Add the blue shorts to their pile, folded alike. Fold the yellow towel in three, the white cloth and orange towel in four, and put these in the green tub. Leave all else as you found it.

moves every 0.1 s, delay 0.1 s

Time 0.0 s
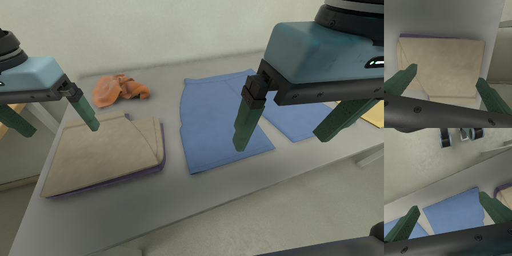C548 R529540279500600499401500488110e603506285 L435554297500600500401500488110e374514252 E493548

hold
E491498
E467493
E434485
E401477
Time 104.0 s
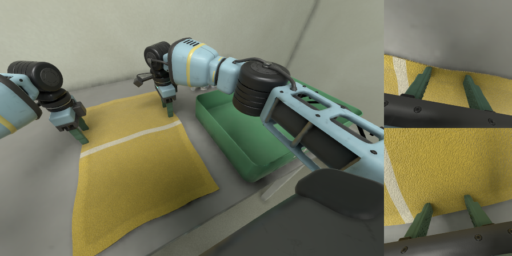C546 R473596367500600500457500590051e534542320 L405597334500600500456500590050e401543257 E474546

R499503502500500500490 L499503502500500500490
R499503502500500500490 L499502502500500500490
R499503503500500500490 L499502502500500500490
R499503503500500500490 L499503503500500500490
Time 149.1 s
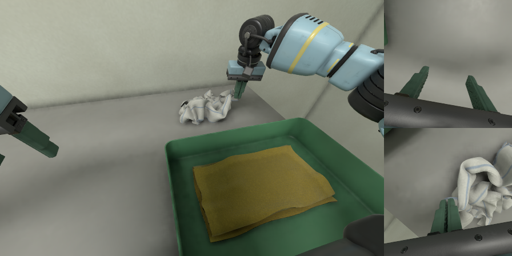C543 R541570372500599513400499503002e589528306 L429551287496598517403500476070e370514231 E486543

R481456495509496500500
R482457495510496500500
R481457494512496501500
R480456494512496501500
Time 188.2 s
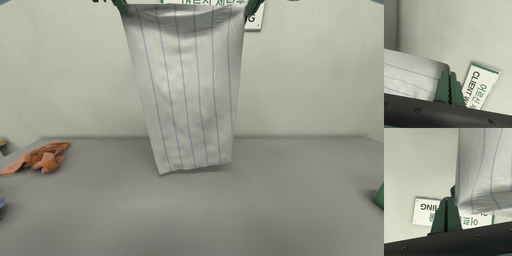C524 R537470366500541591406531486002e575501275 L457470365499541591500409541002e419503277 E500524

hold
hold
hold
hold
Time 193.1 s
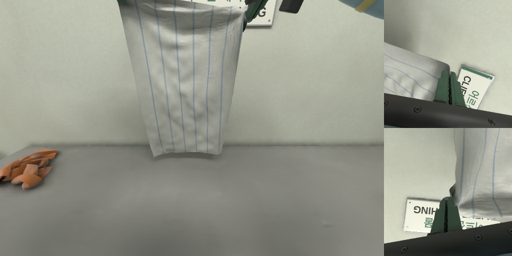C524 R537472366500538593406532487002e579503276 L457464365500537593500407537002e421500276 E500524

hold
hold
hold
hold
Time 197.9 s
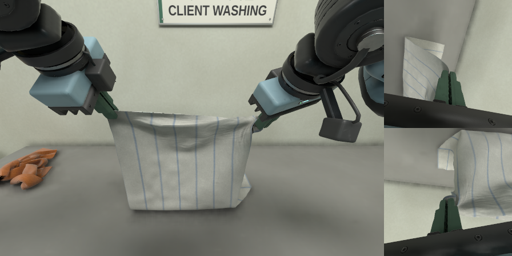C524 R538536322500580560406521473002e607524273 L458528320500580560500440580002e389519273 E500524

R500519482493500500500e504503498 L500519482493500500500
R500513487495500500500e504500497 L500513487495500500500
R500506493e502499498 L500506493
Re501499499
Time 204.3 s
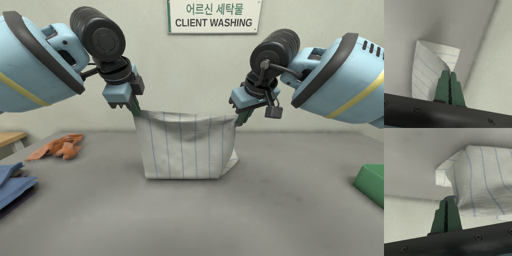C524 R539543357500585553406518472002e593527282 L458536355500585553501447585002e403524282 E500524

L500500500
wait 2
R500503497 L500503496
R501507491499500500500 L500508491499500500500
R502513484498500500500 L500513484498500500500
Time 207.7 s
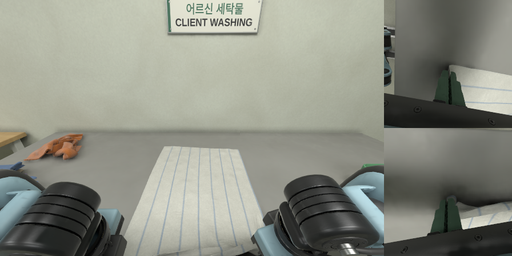C524 R541599292500598521403505476003e617552270 L458599290501598521501479598002e381553273 E500524

hold
hold
R501500501500500500533 L499500500500500500528
R502501500 L500502499
R503501497500500500531 L500502497500500500535
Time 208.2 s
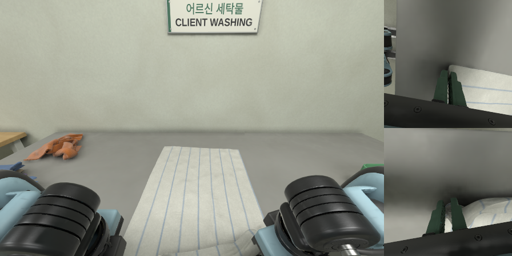C524 R542599292500598520403505476027e618552270 L458599289501598521501479598019e381553273 E500524

R506494489 L500496490
R510486484500502500505 L500489484500500501510
R511480489498507501500 L500482489498500500500
R510478497496513502500 L501478498496500500503
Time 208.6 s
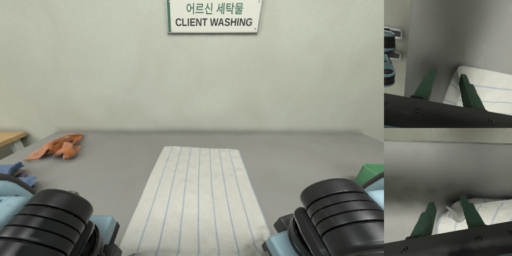C524 R546593287501598519402504483046e621550267 L458594285500598519501481598046e381551274 E500524

R507479504495517502500 L500478504495500500500
R506481507495518502503e498487500 L500479507495500500503
R505483508495518502500 L499482508495500500500
R505485508495518502500 L499484509495500500500
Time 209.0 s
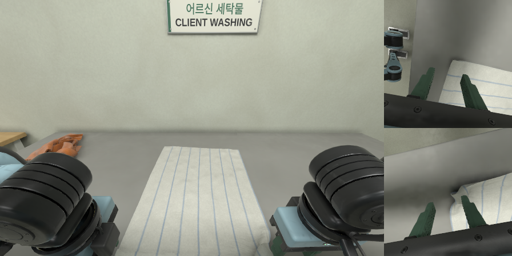C524 R548586290502599512400501506049e621545266 L458586287500599513501487599049e382547274 E500524

R505489509496518502500 L499488510496500500500
R505491509498518501500 L499490510497500500500
R505491510498518501500 L498492511498500500500
R505492511499518501500 L498492512e501493500
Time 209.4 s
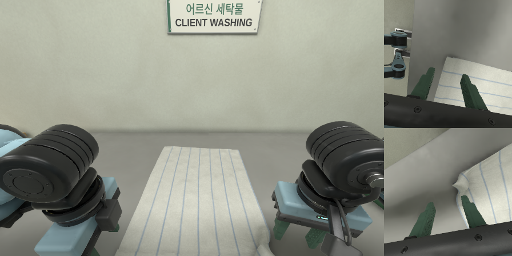C524 R551581294502600507406499535049e621544267 L457581292500600507501493600049e383545275 E500524

R506493512499518501500 L498493513499500500500e503493501
R506493512499518501500 L499493514498500500500e503490501
R505493513499519501500 L498493516e502488500
R505494514499519501500e498494501 L498493518499500500500e503490501
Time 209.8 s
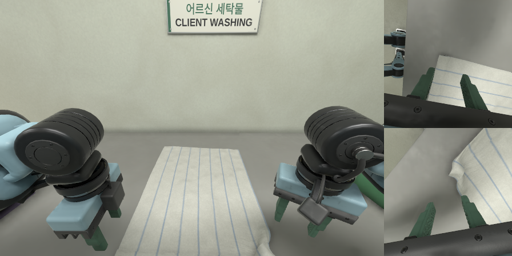C524 R553578300502600505420499560049e620542267 L457578299500600505501495600049e383540275 E500524

R505495515499518501500 L497494518499500500500e504494502
R505494516499518501500 L497495519499500500500
R505496516499518501500 L497496521499500500500
R505496517499518501500 L497496522498500500500
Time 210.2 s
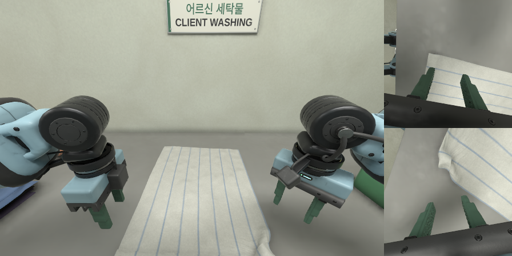C524 R555576306502600502439499579049e619541268 L456576307500600503501497600049e385539276 E500524

R505497518499519501500 L497496522
R505497519499519501500 L496497524499500500500
R504497520500518501500 L496498525499500500500
R504498520500517501500 L496498525499500500500e507493504
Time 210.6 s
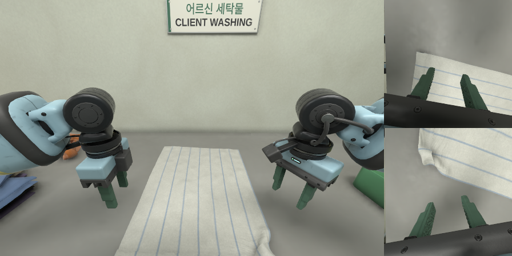C524 R557575314501600501460500592049e617540270 L454575316500600501501499600049e389539279 E500524

R503499516499514501500 L497499520e506490503
R502500511499510501500 L498499514500500500500e505491501
R501500506500505500500 L499500507e502494500
Le500499500
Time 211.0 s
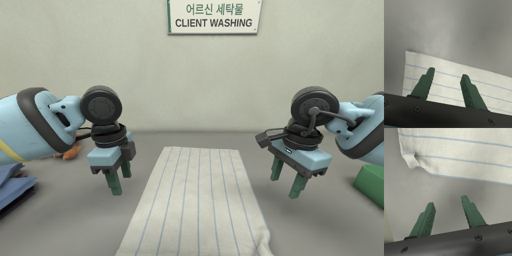C524 R558575319500600499475501597049e615540272 L453575323500600500501500600049e391536279 E500524

hold
hold
E501502
E500519
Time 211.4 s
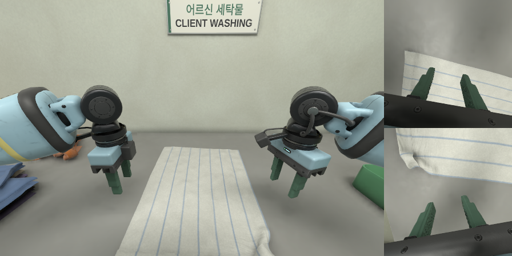C525 R558575319500600500475500597049e615540271 L453575323500600500501500600049e391537280 E500524

E500547
E500577
E500594
E500589
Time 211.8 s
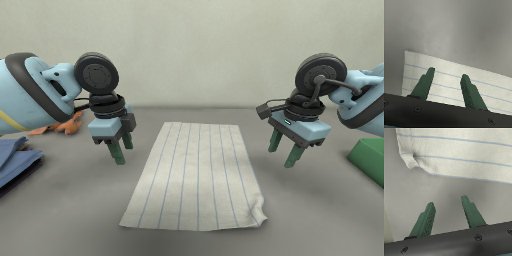C539 R558569321500600500475500597049e615534273 L453569324500600500501500600049e391531281 E500539

E500562
hold
hold
hold
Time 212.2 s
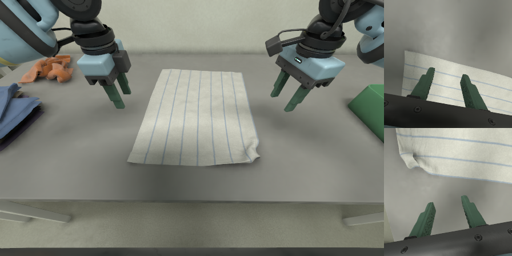C551 R558565323500600500475500597049e615530276 L453565327500600500501500600049e390526283 E500551

hold
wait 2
R497504509500503501500 L503503509
R494508518500506501500 L506507519500501500500
R492513526500509500500 L508514528499502500500
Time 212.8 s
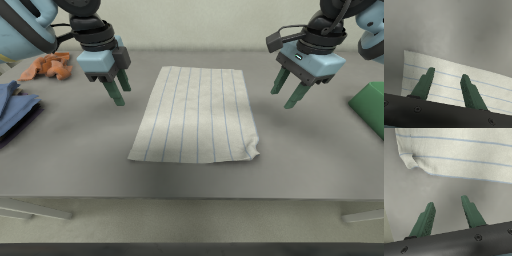C552 R557565326500600500478500597049e613530278 L454565330500600500501500600049e393527285 E500552

R490517530500511500497 L509518532500502500497
R489521529500513500500 L510521532500503499500e522506512
R490523526500513500500 L509522530
R491525522500512500500 L507524526501502500500
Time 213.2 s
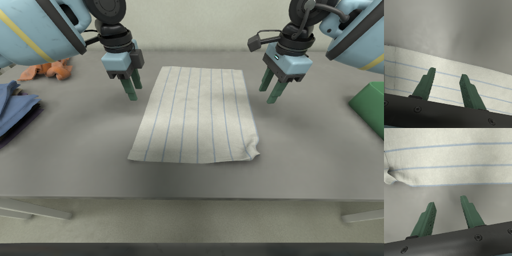C552 R553574339500600499497501600046e605533284 L458574344500600499505501600046e403529290 E500552

R492526519501510500500e487507508 L506526523501502500500
R493530516501507500500 L506531520
R494532512 L505532517
R496527507 L503527510
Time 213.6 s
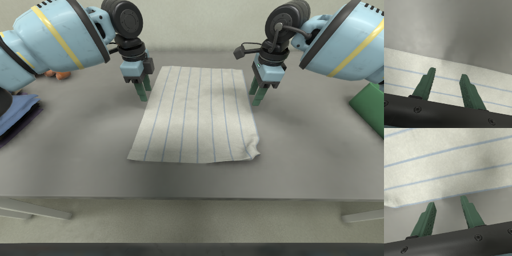C552 R550585346500600499507501600046e599538288 L460585352500600500507500600046e410536293 E500552

R498518502 L501519504
R500508500 L500509500
L500503500
hold
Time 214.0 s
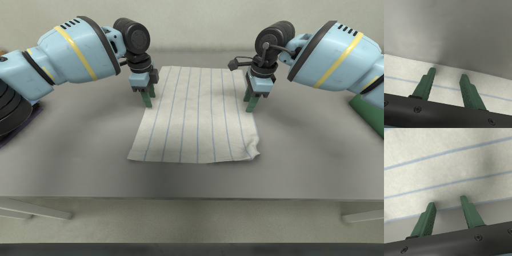C552 R549592347500600500507500600046e599540288 L461592353500600500507500600046e411539294 E500552

L500500500
hold
R500502500 L500502500
R500504500 L500504500
R500505500 L500504500
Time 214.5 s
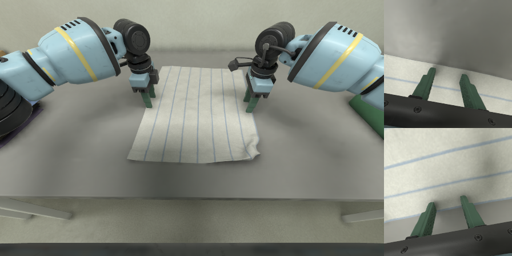C552 R549593347500600500507500600046e599541288 L461593353500600500507500600046e411539294 E500552

R500504500 L500504500
hold
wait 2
R500502500500500500490 L500502500500500500490
hold
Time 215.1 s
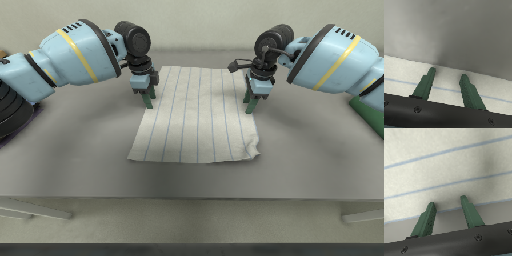C552 R549593347500600500507500600046e599541288 L461593354500600500507500600046e411539294 E500552

hold
L499502500
R500502500500500500490 L499502500500500500490
L500502500500500501490
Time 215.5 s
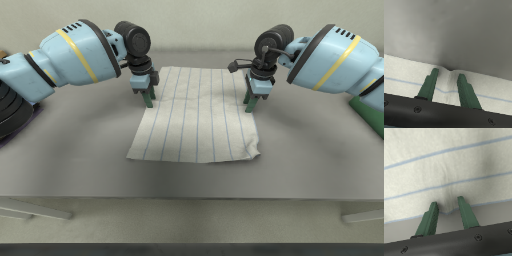C552 R549593347500600500507500600030e599541288 L461593353500600500507500600030e410539294 E500552

L500502500
L500502500499500500500
R500502500500500500491 L500502500499500500492
L500502500500500500500
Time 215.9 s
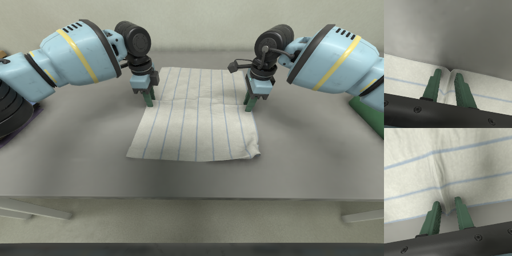C552 R549593347500600500507500600020e599541288 L461593353500600500507500600020e411539294 E500552

hold
hold
R500502501
R500502501500500500491 L500502500500500500491
